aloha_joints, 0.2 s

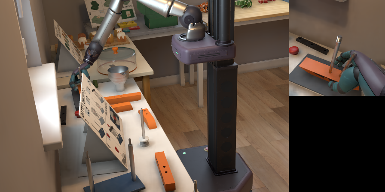R joints 24 67 1 79 80 34 -90, 644 -99 829, -3 40 -92, 100 7 0, 50, tips 15 14 124, 24 80 126, 7 80 125, -10 41 65, -22 40 58. Torso joints 752. Base. Camera 580 1911 1668, -12 -90 -42, -98 17 -8
[0.419, 1.170, 0.022, 1.381, 1.404, 0.591, -1.571, 0.52, 0.015, 0.014, 0.124, 0.024, 0.080, 0.126, 0.007, 0.080, 0.125, -0.010, 0.041, 0.065, -0.022, 0.040, 0.058, 0.752, 0.000, 0.000, 0.000]

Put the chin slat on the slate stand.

[0.380, 1.042, -0.036, 1.438, 1.354, 0.637, -1.462, 0.54, 0.015, 0.013, 0.124, 0.023, 0.080, 0.126, 0.007, 0.080, 0.125, -0.010, 0.040, 0.066, -0.021, 0.040, 0.059, 0.754, 0.000, 0.000, 0.000]
